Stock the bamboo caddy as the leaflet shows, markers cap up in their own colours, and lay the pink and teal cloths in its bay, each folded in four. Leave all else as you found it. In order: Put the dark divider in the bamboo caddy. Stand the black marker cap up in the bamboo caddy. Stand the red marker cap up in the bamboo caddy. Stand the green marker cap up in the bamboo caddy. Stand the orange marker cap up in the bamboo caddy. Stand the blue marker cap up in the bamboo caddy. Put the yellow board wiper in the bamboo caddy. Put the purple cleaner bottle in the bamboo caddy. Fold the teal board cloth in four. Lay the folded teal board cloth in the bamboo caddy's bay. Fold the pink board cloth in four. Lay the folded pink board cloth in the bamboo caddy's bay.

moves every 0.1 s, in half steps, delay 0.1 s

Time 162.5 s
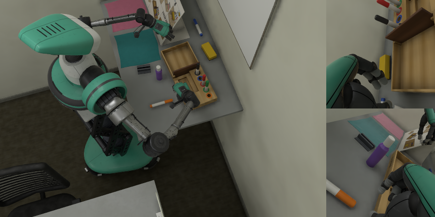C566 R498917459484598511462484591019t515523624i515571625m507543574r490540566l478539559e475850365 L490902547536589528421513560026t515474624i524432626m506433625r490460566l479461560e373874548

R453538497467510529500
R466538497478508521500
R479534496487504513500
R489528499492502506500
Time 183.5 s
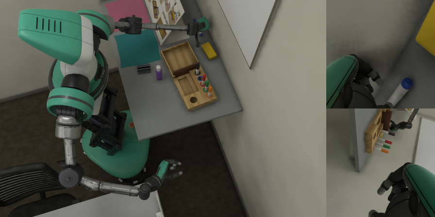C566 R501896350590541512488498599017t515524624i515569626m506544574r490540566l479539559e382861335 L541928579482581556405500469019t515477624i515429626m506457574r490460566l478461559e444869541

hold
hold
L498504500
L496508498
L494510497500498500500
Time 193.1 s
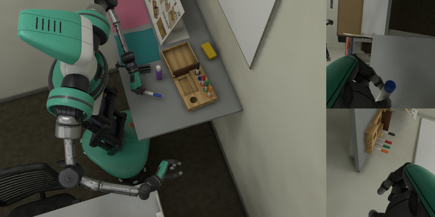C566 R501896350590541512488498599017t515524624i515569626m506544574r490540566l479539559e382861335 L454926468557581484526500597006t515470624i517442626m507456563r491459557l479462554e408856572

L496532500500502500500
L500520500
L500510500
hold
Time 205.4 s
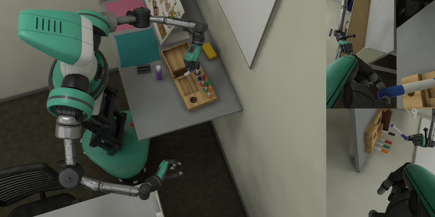C566 R501896350590541512488498599017t515524624i515569626m506544574r490540566l479539559e382861335 L524883481526589462572509569004t516466623i516440624m507455563r491459557l479462554e456853541

L540534541474514463500
L531536530481512472500
L520536518486508480500
L511528509493504489500
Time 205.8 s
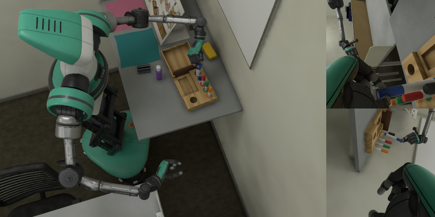C566 R501895350590541512488498599017t515524624i515569626m506544574r490540566l479539559e382861335 L533889489541572444579502561004t516466623i516440624m507455563r491459557l479462554e454856542

L504520504
L500508500
L498504500
hold
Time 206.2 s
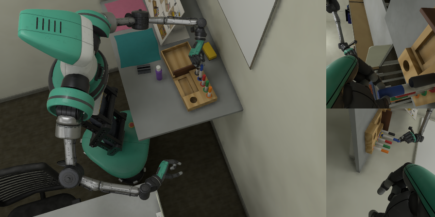C566 R501896350590541512488498599017t515524624i515569626m506544574r490540566l479539559e382861335 L535893490544568441581500559004t516466623i516440624m507455563r491459557l479462554e454857541

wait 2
L500502500
L502506498
L502510498
L502510496
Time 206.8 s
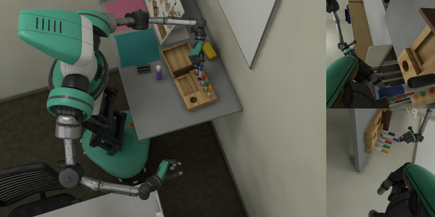C566 R501896350590541512488498599017t515524624i515569626m506544574r490540566l479539559e382861335 L535894490544568441581500559004t516466623i516440624m507455563r491459557l479462554e454857540

L500510498
L500508500
L500508502
L500510500
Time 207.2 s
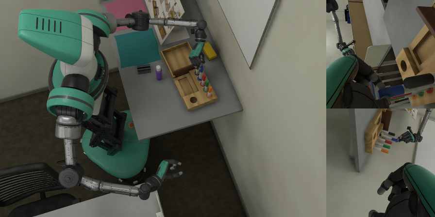C566 R501896350590541512488498599017t515524624i515569626m506544574r490540566l479539559e382861335 L535896489544568441581500559004t516466623i516440624m507455563r491459557l479462554e454858539

L500512500
L498512500
L498512500
L500512500
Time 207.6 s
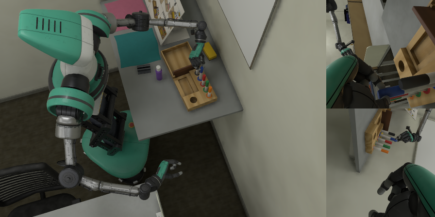C566 R501896350590541512488498599017t515524624i515569626m506544574r490540566l479539559e382861335 L535898489544568441581500559004t516466623i516440624m507455563r491459557l479462554e454858539

L500512500
L500512500
L500512500
L500512500
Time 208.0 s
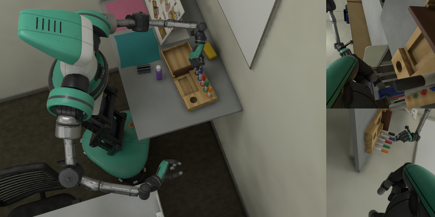C566 R501896350590541512488498599017t515524624i515569626m506544574r490540566l479539559e382861335 L535901489544568441581500559004t516466623i516440624m507455563r491459557l479462554e454859538

L500512500
L500512502
L500512502
L500512500
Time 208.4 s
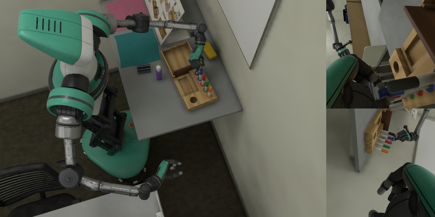C566 R501896350590541512488498599017t515524624i515569626m506544574r490540566l479539559e382861335 L535903489544568441581500559004t516466623i516440624m507455563r491459557l479462554e455859537

L500512500
L500508500
L500498500
hold
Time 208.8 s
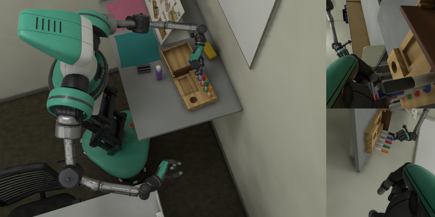C566 R501895350590541512488498599017t515524624i515569626m506544574r490540566l479539559e382861335 L535905489544568441580500559003t515466623i516440624m507455563r491459557l479462554e455860537

hold
L500500500
hold
hold
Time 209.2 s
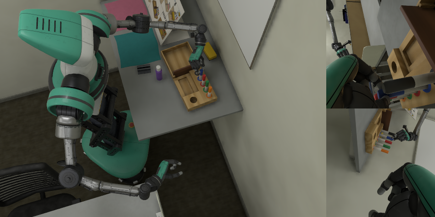C566 R501896350590541512488498599017t515524624i515569626m506544574r490540566l479539559e382861335 L535905489544568441581500559004t515466623i516440624m507455563r491459557l479462554e455860537

Lt501487496i502512496l500501500
Lt500497499i500503499l500500501
Lt500501500i500499500l500499500
Lt500501500i500499500l500499500
Lt500502500i500498500
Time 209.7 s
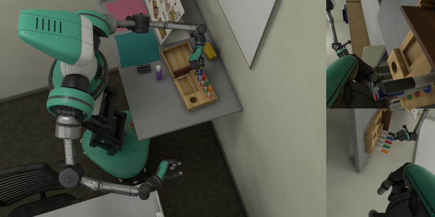C566 R501896350590541512488498599017t515524624i515569626m506544574r490540566l479539559e382861335 L535905489544568441580500559005t515468623i516439624m507455563r491459557l479462555e455860537

Lt500502500i500498500
Lt500504500i500497500
Lt500504500i500497500m500501503r500501502l501500501
Lt500504501i499497501m500501506l500500503
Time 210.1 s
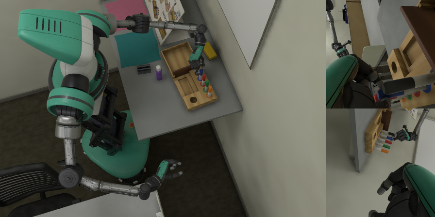C566 R501896350590541512488498599017t515524624i515569626m506544574r490540566l479539559e382861335 L535905489544568441580500559009t515470623i516436624m507455563r491459557l479461554e455860537

Lt500503501i499497501m500502507r500501506
Li500497501m500500503l500500503
Lt500502500m499500502l501499503
Lm499500502r499500502l501500502
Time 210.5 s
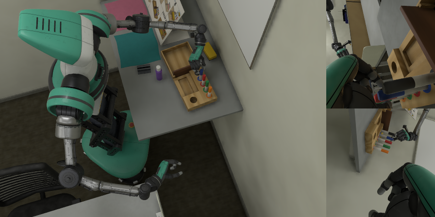C566 R501896350590541512488498599017t515524624i515569626m506544574r490540566l479539559e382861335 L535905489544568441580500559015t515475624i515432625m507457569r491460562l478462557e455860537

Lm500501503r499500502
L500498500m500500502r500500502l500500501
L498494502m500500502r500500502
L495486506
